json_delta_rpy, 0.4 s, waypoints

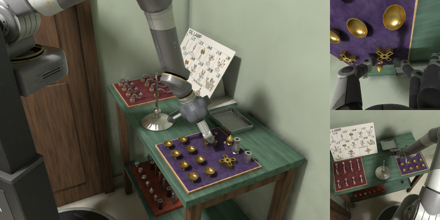R 382 -506 56, 26 -39 -88, 83 56 0, 43, tips 0 -34 175, 30 122 159, 0 32 178, -30 123 158. Base. Camera -516 -772 712, 77 38 -51, 44 -90 -1

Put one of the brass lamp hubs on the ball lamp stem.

{"arm": {"position": {"x": 2.3, "y": -3.3, "z": -18.9}, "rotation": {"roll": 0.0, "pitch": 0.0, "yaw": 0.5}, "thumb": {"thumb_x": 0.0, "thumb_y": -0.1, "thumb_z": -0.1}, "index": {"index_x": 0.0, "index_y": 2.6, "index_z": -2.4}, "middle": {"middle_x": 0.0, "middle_y": -0.4, "middle_z": -0.1}, "ring": {"ring_x": 0.0, "ring_y": 2.6, "ring_z": -2.5}}, "base": {"forward": 0.3, "left": 0.0, "turn_left": 0.0}}
